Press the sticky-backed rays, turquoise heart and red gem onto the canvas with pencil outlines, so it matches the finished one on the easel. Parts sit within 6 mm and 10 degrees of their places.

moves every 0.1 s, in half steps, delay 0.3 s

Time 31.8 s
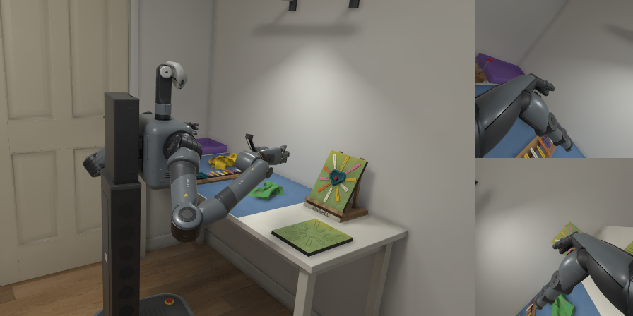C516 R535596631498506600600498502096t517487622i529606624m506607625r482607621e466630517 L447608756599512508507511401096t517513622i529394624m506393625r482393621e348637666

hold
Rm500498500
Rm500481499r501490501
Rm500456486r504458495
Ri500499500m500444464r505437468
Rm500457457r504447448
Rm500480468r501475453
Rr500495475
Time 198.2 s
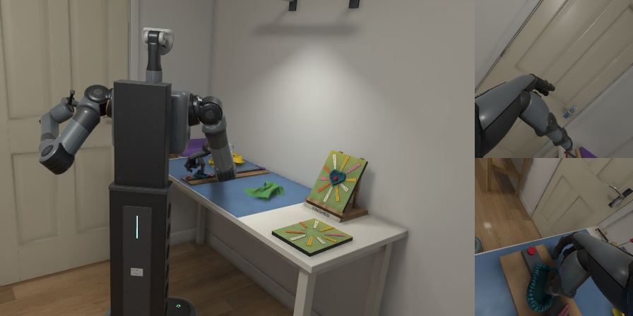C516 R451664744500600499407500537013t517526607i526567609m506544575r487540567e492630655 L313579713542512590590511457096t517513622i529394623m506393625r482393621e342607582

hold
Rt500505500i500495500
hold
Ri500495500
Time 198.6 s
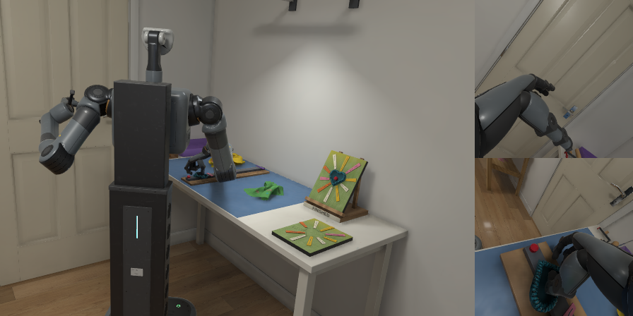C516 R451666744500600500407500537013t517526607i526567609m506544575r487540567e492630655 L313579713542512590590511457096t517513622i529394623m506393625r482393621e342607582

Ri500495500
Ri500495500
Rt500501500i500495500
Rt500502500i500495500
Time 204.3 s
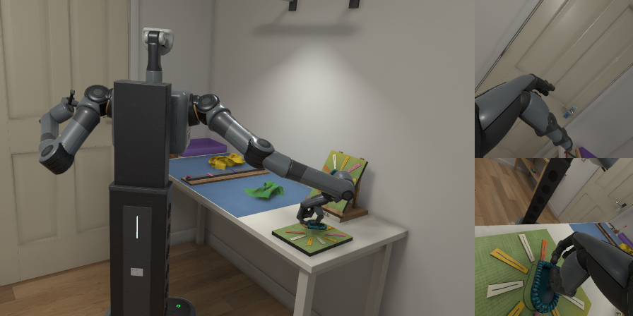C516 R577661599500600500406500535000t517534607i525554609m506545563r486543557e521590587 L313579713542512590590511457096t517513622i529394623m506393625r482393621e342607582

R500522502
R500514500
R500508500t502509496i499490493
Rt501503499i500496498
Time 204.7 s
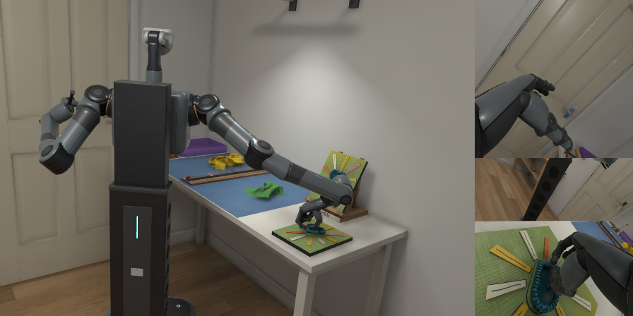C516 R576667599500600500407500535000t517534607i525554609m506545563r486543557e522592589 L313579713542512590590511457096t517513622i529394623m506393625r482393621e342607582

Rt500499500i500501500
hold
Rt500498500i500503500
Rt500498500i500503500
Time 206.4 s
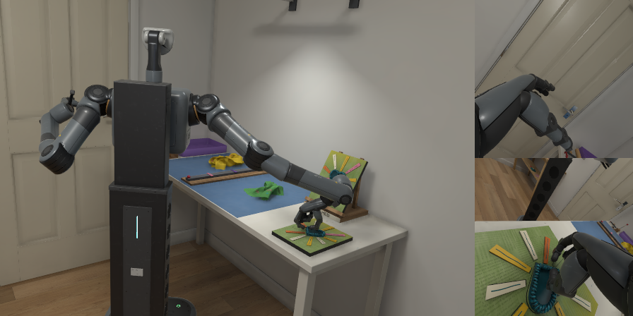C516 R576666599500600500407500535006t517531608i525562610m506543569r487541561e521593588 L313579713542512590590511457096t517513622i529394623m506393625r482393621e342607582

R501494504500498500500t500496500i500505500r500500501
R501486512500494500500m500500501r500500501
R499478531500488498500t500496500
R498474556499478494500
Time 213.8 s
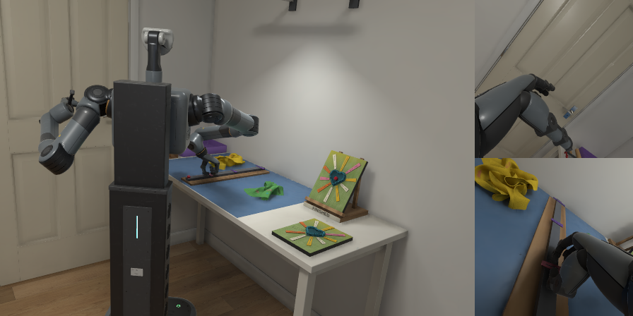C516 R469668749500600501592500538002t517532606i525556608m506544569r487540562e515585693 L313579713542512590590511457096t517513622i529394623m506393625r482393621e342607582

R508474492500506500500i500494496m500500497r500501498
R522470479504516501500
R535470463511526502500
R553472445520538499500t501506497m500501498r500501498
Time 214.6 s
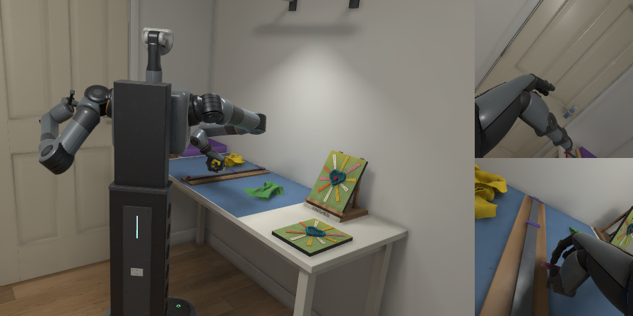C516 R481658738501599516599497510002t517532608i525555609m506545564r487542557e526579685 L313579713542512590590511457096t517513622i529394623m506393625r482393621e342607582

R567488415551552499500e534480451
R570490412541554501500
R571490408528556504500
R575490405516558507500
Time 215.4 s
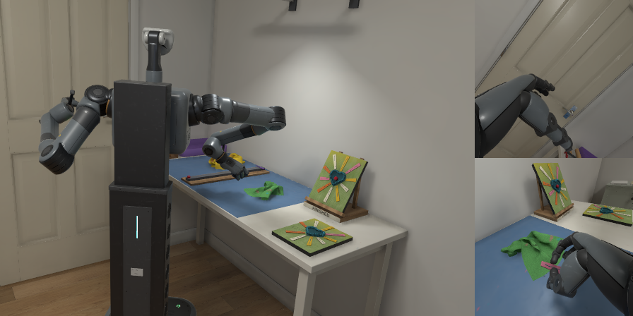C516 R513652701531580551576512436002t517532608i525555609m506545563r487542556e542567659 L313579713542512590590511457096t517513622i529394623m506393625r482393621e342607582

R568498401503558505500
R567500399503558505500
R567500397505558503500
R565502397504556501500
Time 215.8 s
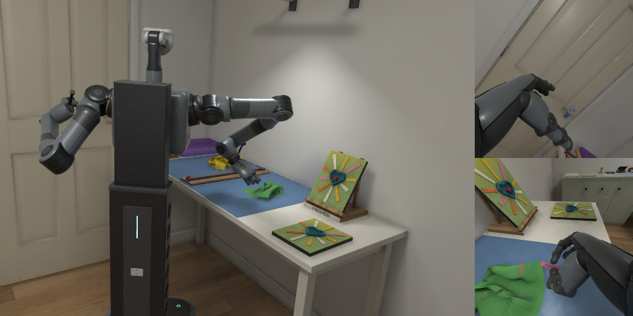C516 R529651679546581537541517410002t517532608i525555609m506545563r487542556e544553646 L313579713542512590590511457096t517513622i529394623m506393625r482393621e342607582

R563504396505556503500
R562506394502556510500
R560506394501554522500
R558508395502550536500
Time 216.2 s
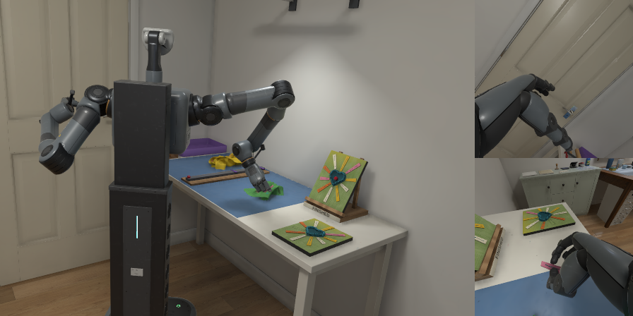C516 R543652656556581517500521402002t517532608i525555609m506545563r487542556e541538636 L313579713542512590590511457096t517513622i529394623m506393625r482393621e342607582

R556508401505548548500
R554512404508546554500
R554516402510546553500
R551520407513542546500
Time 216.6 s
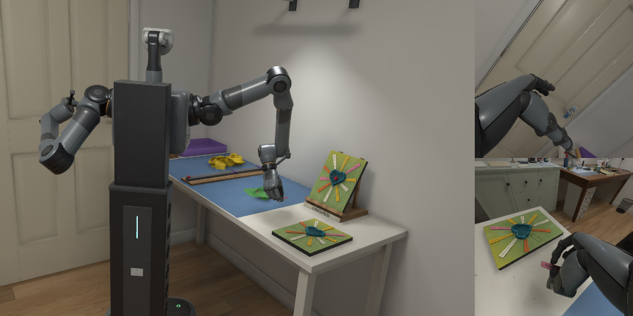C516 R555654633538592498458516411002t517532608i525555609m506545563r487542556e535526631 L313579713542512590590511457096t517513622i529394623m506393625r482393621e342607582

R541522419512538536500
R531524436509530523500
R522526452505522511500
R513524468503514503500
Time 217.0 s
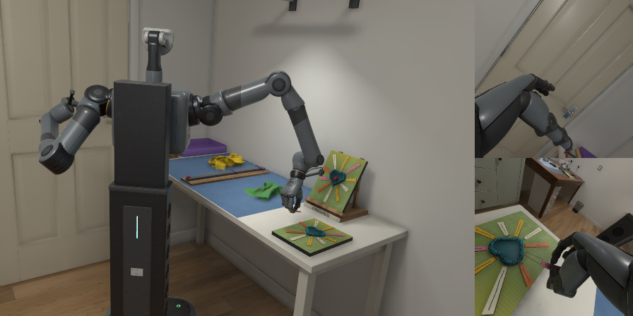C516 R565659613505600498429502430002t517532608i525555609m506545563r487542556e539533630 L313579713542512590590511457096t517513622i529394623m506393625r482393621e342607582

R505516487
R501508496500502500500
hold
hold
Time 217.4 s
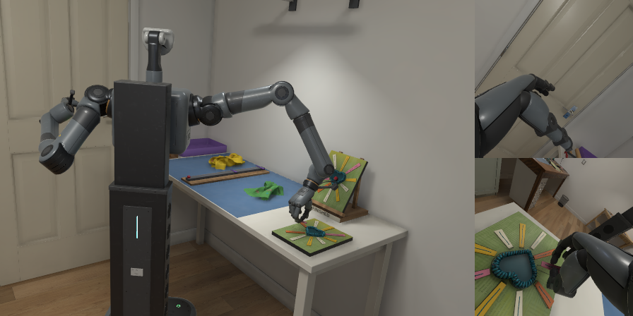C516 R568663606500600500421500439002t517532608i525555609m506545563r487542556e542541631 L313579713542512590590511457096t517513622i529394623m506393625r482393621e342607582

hold
hold
R491520504
R483538506
R486536503
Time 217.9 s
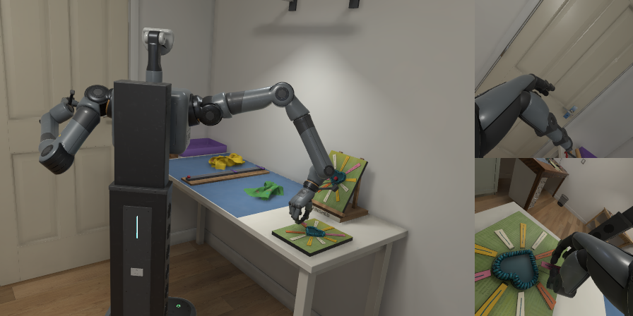C516 R568664606500600500421500439002t517532608i525555609m506545563r487542556e542541631 L313579713542512590590511457096t517513622i529394623m506393625r482393621e342607582

R496520501
R500512500
R500510500t501505498i500496498r500501500
R500508500t500502500i500499500r500501500
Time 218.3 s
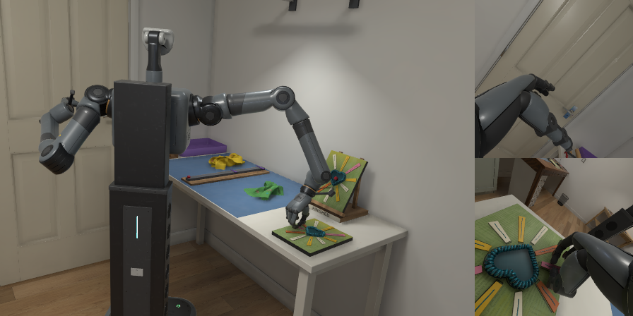C516 R566670607500600500421500439002t517532608i525555609m506545563r487542556e543545632 L313579713542512590590511457096t517513622i529394623m506393625r482393621e342607582

Rt500500501i500501500r500499500
Rt500498500r500499500
Rt500497500i500503500
Rt500496501i500503501
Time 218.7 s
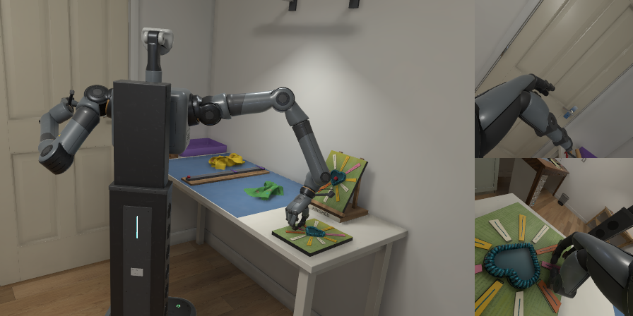C516 R566671607500600500421500439002t517532607i525556609m506545563r486543556e543546633 L312579713542512590590510457096t517513622i529394623m506393625r482393621e342607582

Rt500494501i500506501
Rt500494502i500507502
R500502500t500494502i500507502
R500490500i500506502
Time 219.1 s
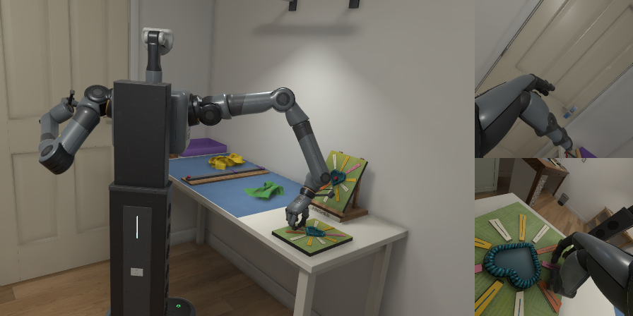C516 R566671606500600500421500439005t517530606i525557607m506545563r487542556e543546633 L312579713542512590590510457096t517513622i529394623m506393625r482393621e342607582

R500480502t500499501m500499512r500498510
R500482502i500500499m500499511
Rt501504498i500496498m500499508r500499507
Rt500504500i500499500m500500503r500501503
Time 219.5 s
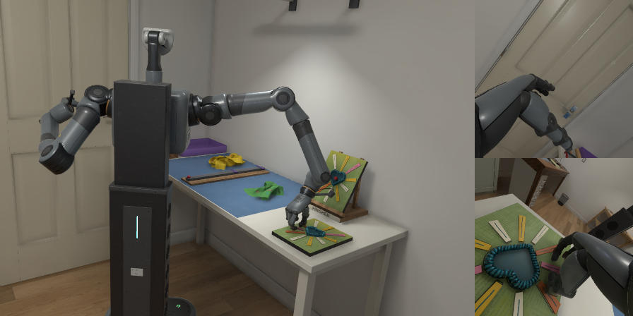C516 R566669606500600500421500439013t517524608i525564609m506544565r487541558e543544632 L313579713542512590590511457096t517513622i529394623m506393625r482393621e342607582

Rt500502499i500498500m500500501
Rt500501501i500499501r500500501
Rt500503500i500495500
Rt500504500
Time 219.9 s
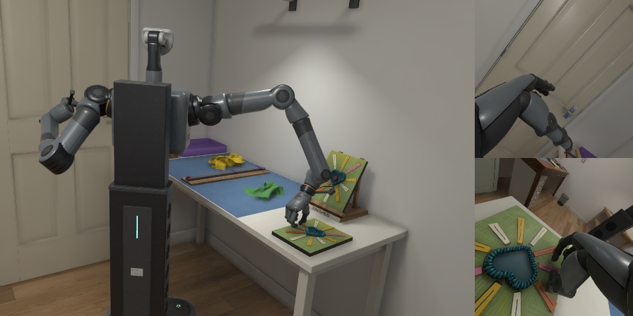C516 R566668607500600500421500439008t517528607i525562609m506543574r487540566e543544632 L313579713542512590590511457096t517513622i529394623m506393625r482393621e342607582

Rt500504500i500495500
Rt500504500i500495500
Rt500503500i500495500
Rt500503500i500495500
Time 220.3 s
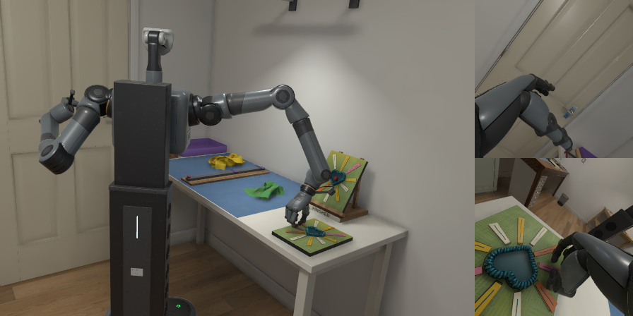C516 R566668607500600500421500439002t517532607i525557609m506544575r487540567e543544632 L313579713542512590590511457096t517513622i529394623m506393625r482393621e342607582

Rt500504500
Rt500504500i500498500
R500502500t500505500i500499500
R500508502t500504500
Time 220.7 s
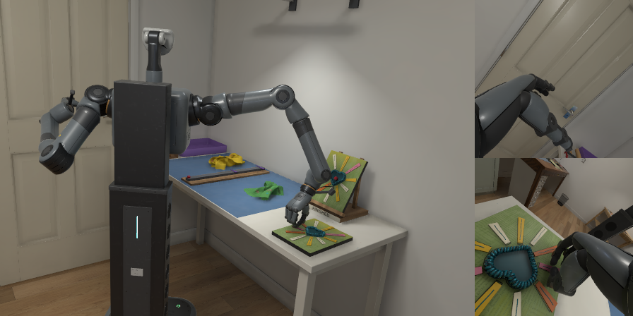C516 R566668607500600500421500439000t517535608i524551609m506544575r487540567e543544632 L313579713542512590590511457096t517513622i529394623m506393625r482393621e342607582

R503516503t500505500
R503522503t500502499i500497499
R500524502i500497498m500500498r500500498
R498524502t501503498i500495497m500500497r500500497
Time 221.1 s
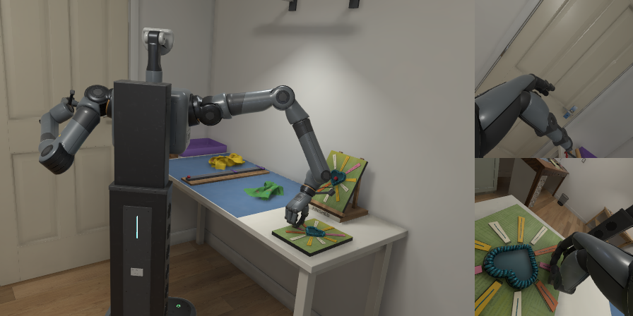C516 R566670607500600500421500439000t517540608i524551609m506544575r487540567e543545632 L313579713542512590590511457096t517513622i529394624m506393625r482393621e342607582

Rt501506498i499494497
Rt501505499m500500497r500500497
Rm500500497r500500497
R500516502m500500497
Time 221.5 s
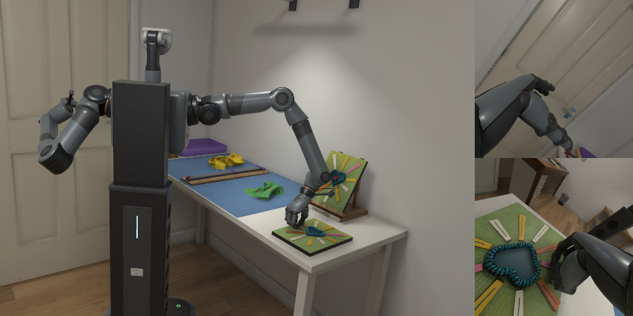C516 R566671607501600499420500439000t517540605i524550607m506544572r487540564e543547633 L312579713542512590590510457096t517513622i529394623m506393625r482393621e342607582

R500492502m500500497r500500497
R504468499
R527460482m500500497r500501497
R546466467m500500497
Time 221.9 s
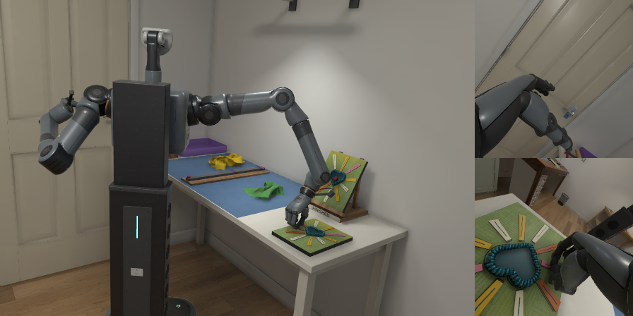C516 R566670607500600500421500439000t517540606i524549608m506544569r487540561e543545632 L312579713542512590590510457096t517513622i529394623m506393625r482393621e342607582

R558486458m500500497r500501498
R557506462m500501498r500501498
R538518477m500501498r500501499
R515522493r500501499
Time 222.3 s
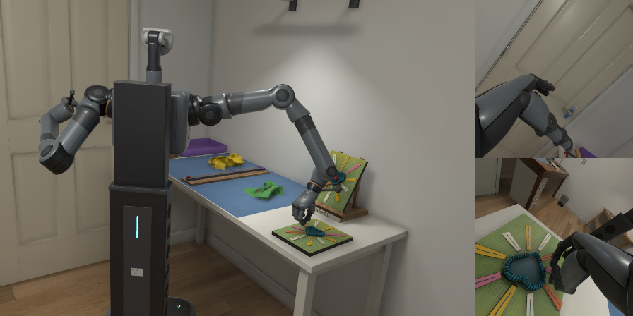C516 R574664601500600500420500439000t517540607i524549608m506544565r487541558e543545632 L312579713542512590590510457096t517513622i529394623m506393625r482393621e342607582

R500518498t501501500i500499500r500501499
R496516501m500500502r500500501
R500520500t501500500m500499503r500499503
R502524500i500499499m500499504r500499504
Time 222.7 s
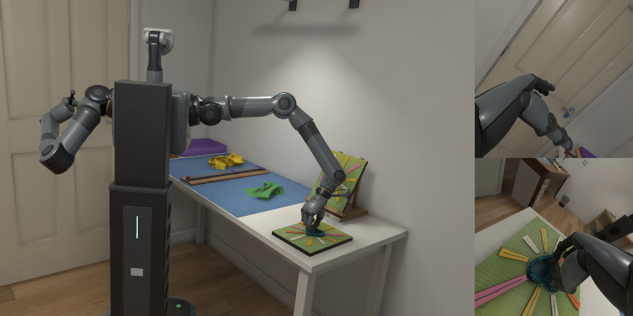C516 R579668598499600500420500439000t517540607i524549608m506545563r486542556e544552632 L313579713542512590590511457096t517513622i529394623m506393625r482393621e342607582

R502526500
Rt501503499m500500503r500500502
R500522500t501505498i500498499m500500501
Rt502506498i500497498m500501498r500500498
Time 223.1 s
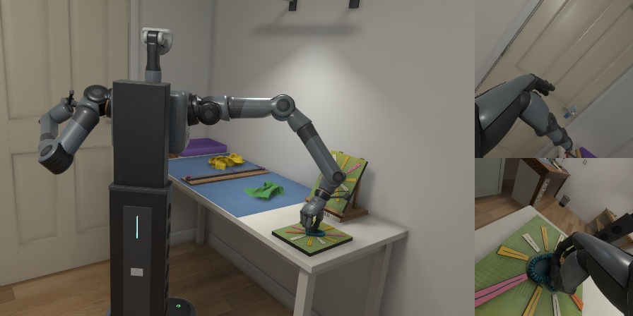C516 R579670598500600499420500440000t517538607i524548607m506544567r487541560e545555633 L312579714542512590590510457096t517513622i529394623m506393625r482393621e342607582

R500518500i500496498m500500497
R500506498m500500497
R498490498m500500498r500501498
R493480504t501501499i500502499m500500501r500500501
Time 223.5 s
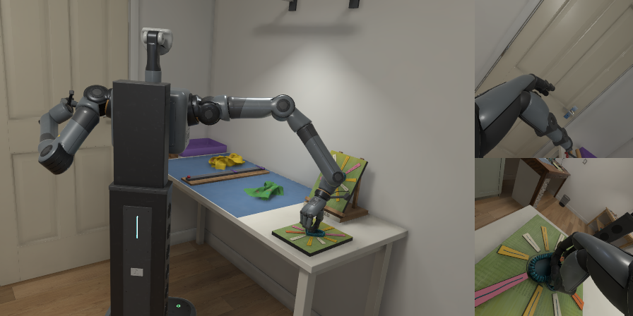C516 R579670599501600499420500440000t517539606i524548607m506544566r487542559e545554633 L312579713542512590590510457096t517513622i529394623m506393625r482393621e342607582

R485472514500498498500t501493501i501511501m500500506r500499505
R466468530498494492500t501487501i502517501m500501507
R448466553495490485500t500487501i501515501m500500506r500499506 L496502501
R430470573491486471500m500500505r500499505e467408479
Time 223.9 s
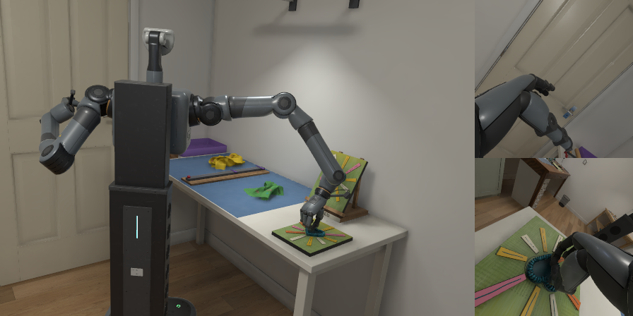C516 R578666599500600499421500439000t517538607i524552608m506544567r487541559e544549632 L313579713542512590590511457096t517513622i529394623m506393625r482393621e342607582

R420472590489484459500
R419476594491482453500r500500502
R425482587491482451500
R425486593496482454500
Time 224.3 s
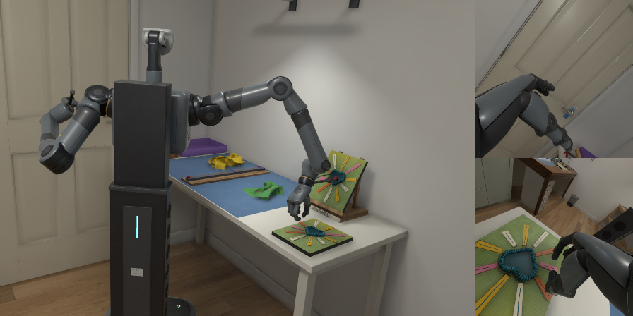C516 R565659614521598495429512431013t517526608i526567609m506544574r487540566e537530628 L313579713542512590590511457096t517513622i529394623m506393625r482393621e342607582

R424488597501480459500
R425488603508476472500
R428488607513474487500
R426488607514472499500 L500500500
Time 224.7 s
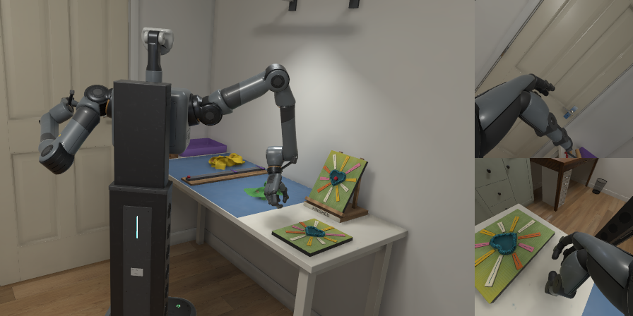C516 R549655635553585499448532421014t517526608i526567609m506544575r487540567e535526631 L313579713542512590590511457096t517513622i529394624m506393625r482393621e342607582

R425490605513470505500
R424492607516468509500
R423494605517466511500
R421496604515466511500
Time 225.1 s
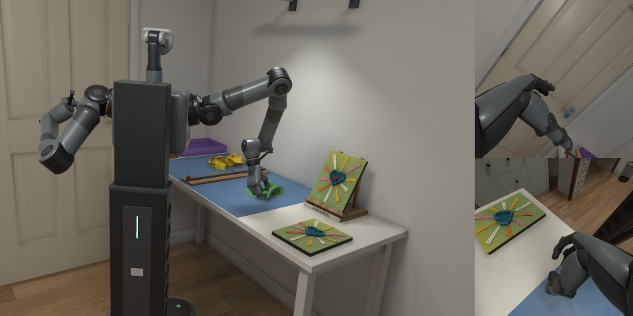C516 R532652658554582519466542416014t517526608i526567609m506544575r487540567e538531634 L313579713542512590590511457096t517513622i529394623m506393625r482393621e342607582

R421498602513464511500
R416500599513464511500
R415500597511464512500
R411502594508462510500e503578567
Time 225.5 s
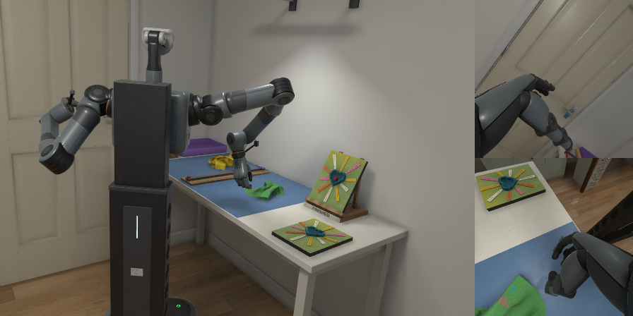C516 R515651681540582540485549414014t517526608i526567609m506544575r487540567e542542640 L313579713542512590590511457096t517513622i529394623m506393625r482393621e342607582

R406504591504462509500
R403504588492464512500
R400506584476464514500
R401508578463466510500
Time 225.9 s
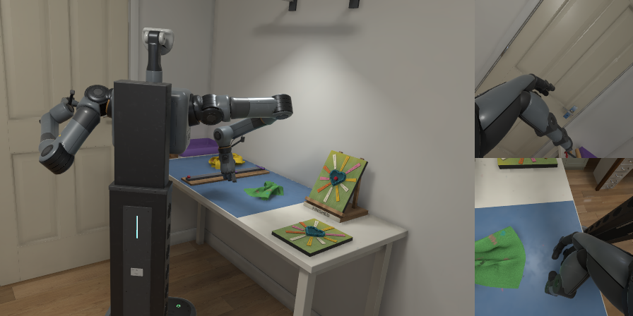C516 R495651701520582554504554416014t517526608i526567609m506544575r487540567e543559654 L313579713542512590590511457096t517513622i529394623m506393625r482393621e342607582

R395508573453466509500
R390510566448466504500
R386514559449468499500e369540628
R394518547460470495500e369502612 Le505506503
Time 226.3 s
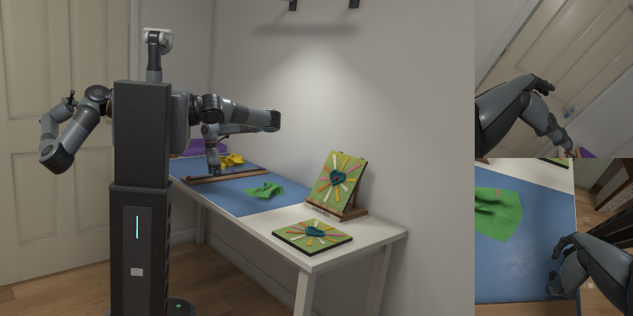C516 R473652718501594534523533408014t517526608i526567609m506544575r487540567e532578678 L313579713542512590590511457096t517513622i529394623m506393625r482393621e342607582

R406520538474474496500e379482589
R428522525487480497500e404488557
R446522516495486497500
R469520509500492500500
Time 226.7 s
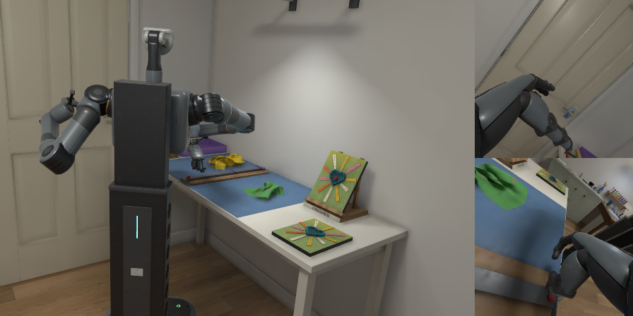C516 R450656727499600503545503411014t517526608i526567609m506544575r487540567e504582702 L312579713542512590590510457096t517513622i529394623m506393625r482393621e343608583

R487516505500496502500
hold
hold
R500500500
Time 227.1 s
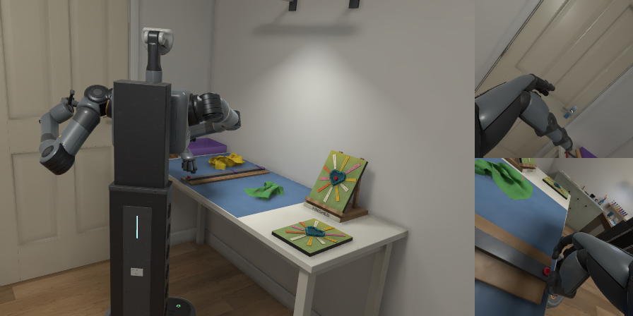C516 R442661729500600500551500414014t517526608i526567609m506544575r487540567e493583706 L313579713542512590590511457096t517513622i529394623m506393625r482393621e343608583

hold
hold
R495518497
R493534495
R495532497
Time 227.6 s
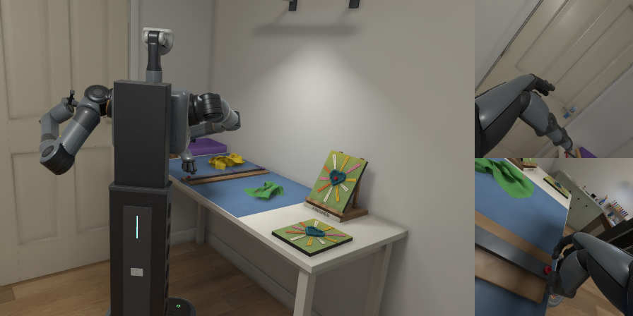C516 R442661729500600500551500414014t517526608i526567609m506544575r487540567e493583706 L313579713542512590590511457096t517513622i529394623m506393625r482393621e343608583

R498520500
R500512500
R502506498
R502504500
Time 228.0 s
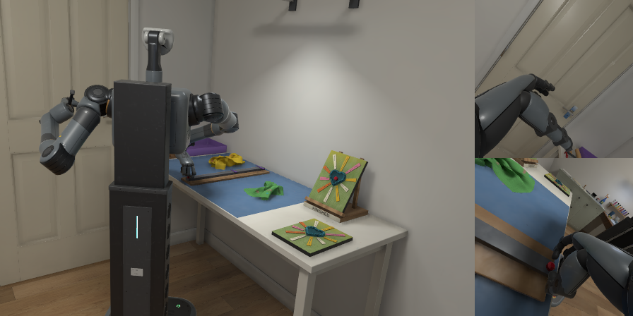C516 R441667729500600500551500414014t517526608i526567609m506544575r487540567e491586705 L313579713542512590590511457096t517513622i529394623m506393625r482393621e343608583

hold
hold
Rt500502501i500498500
Rt500504501i499495500
hold
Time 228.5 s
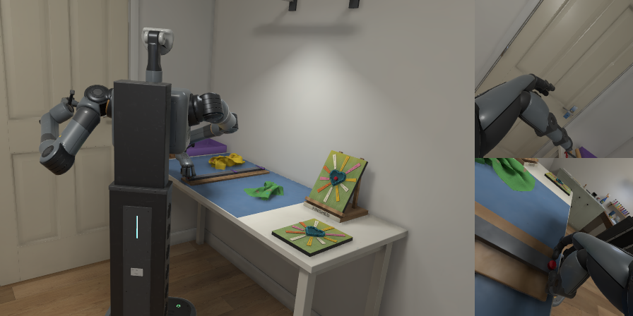C516 R441668728500600500551500414013t517526607i526567609m506544575r487540567e491586705 L313579713542512590590511457096t517513622i529394623m506393625r482393621e343608583

Ri500501500
R500504500t500502500i500501499
Rt500499500i500498499
Rt500500499i499494498m500500499r500500498
Rt500502499i499492498m500500497r500500497
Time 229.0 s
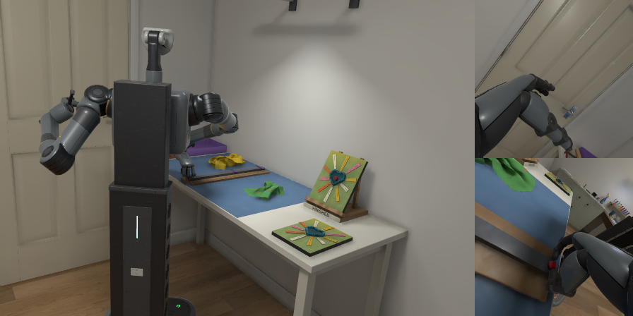C516 R441667728499600500551500414009t517529607i526566609m506544575r487540567e491586705 L313579713542512590590511457096t517513622i529394623m506393625r482393621e343608583

Rt501504499
Ri500493497m500500497r500500497
Rt501503500m500500497r500500497
Rt500503500m500500497r500500497
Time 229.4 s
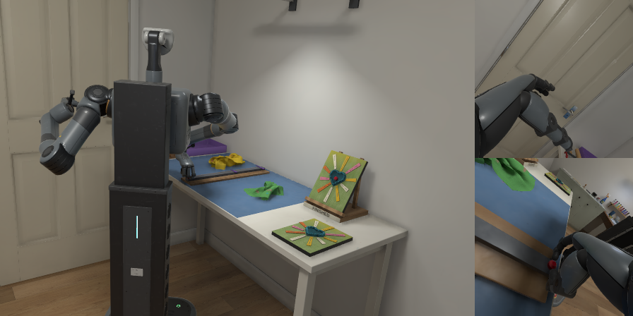C516 R441668728500600500551500414006t517531606i525562608m506544572r487540564e491586705 L313579713542512590590511457096t517513622i529394623m506393625r482393621e343608583

Ri500495498m500500497r500500497
R500500500t500503499m500500497r500500497
R500494500t500504499i499495498m500500497
R502486500t501503500i500496499m500500497r500501497
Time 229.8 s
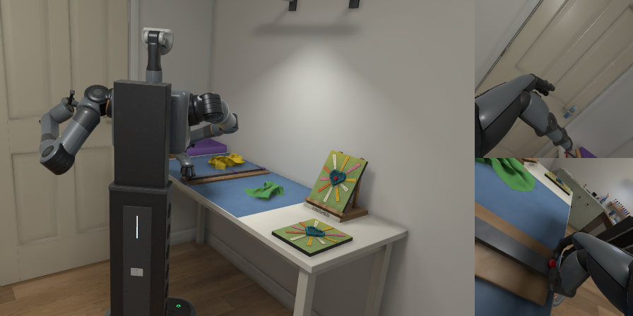C516 R441668728500600500551500414004t518532606i525561608m506544569r487540561e491586705 L313579713542512590590511457096t517513622i529394623m506393625r482393621e343608583

R508480498t501502500i500498500m500500497r500501498
R519476494502500500500t501501500m500500499r500502499
R543474482506500501500m500500501r500501501
R568472472511500502500m500500502r500500502
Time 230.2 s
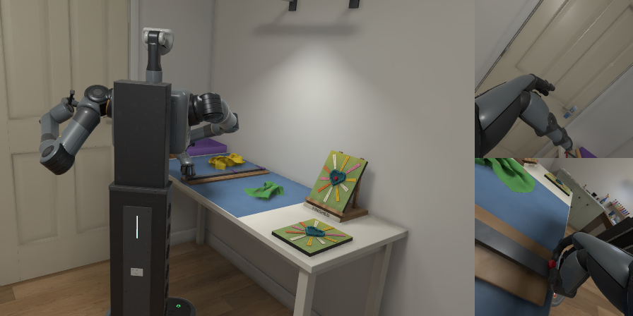C516 R442665728500600500551500414004t517532607i525560608m506544565r487541558e492585705 L313579713542512590590511457096t517513622i529394623m506393625r482393621e343608583

R595472458525500503500
R613474446539500501500t501503499
R613476436549500497500t500502499
R607480429551500490500t500503499
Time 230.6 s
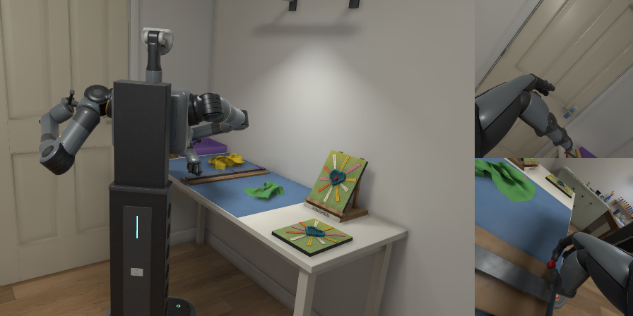C516 R455659723499599511551511415005t517531607i525560609m506544566r487542559e510578699 L312579714542512590590510457096t517513622i529394623m506393625r482393621e343608583

R604484423547502481500i500497499m500500499r500501499
R599486422535504476500t501504498i500496498m500500498r500501498
R598488418518506471500
R600488416503508469500t501505498i500495498m500501498
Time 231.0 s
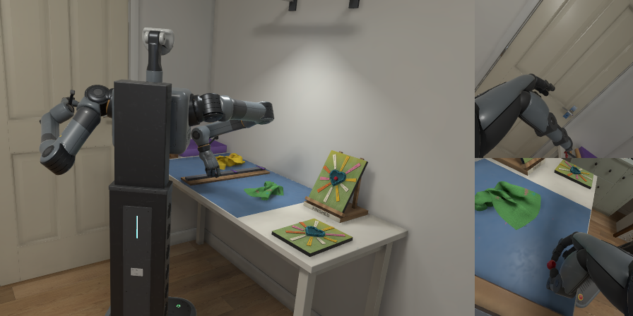C516 R480655710505588547552538424004t517531607i525560609m506544566r487542559e533565680 L313579713542512590590511457096t517513622i529394623m506393625r482393621e343608583

R599490412491510467500r500500499
R594492409481510469500t501506498
R591494406475512471500i499495498 L500500500
R587496404473512471500
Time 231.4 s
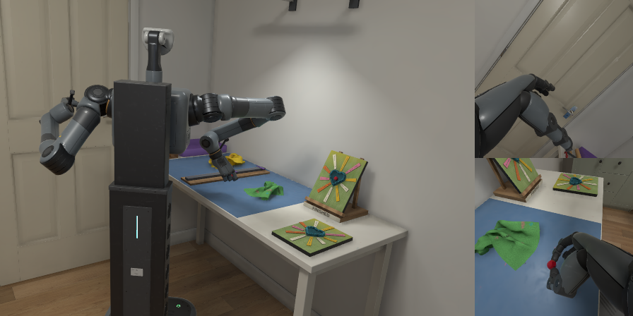C516 R502652693525582552556531423004t517532606i525559608m506545564r487542557e540558665 L313579713542512590590511457096t517513622i529394623m506393625r482393621e343608583

R585498403472512476500
R584498401470512478500
R583500397469512480500t502505498
R579502398470510484500i500496499
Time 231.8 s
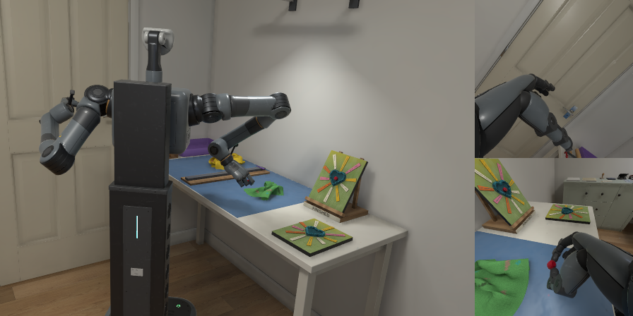C516 R521651672545583534554506416004t517532607i525559609m506545564r486542557e543554655 L313579713542512590590511457096t517513622i529394623m506393625r482393621e343608583

R581504394469510489500t501504499
R579504396472510494500t501503499i500497499m500499501r500500501
R579506394475508508500t501504499i500496498
R580506392476506522500t501505498
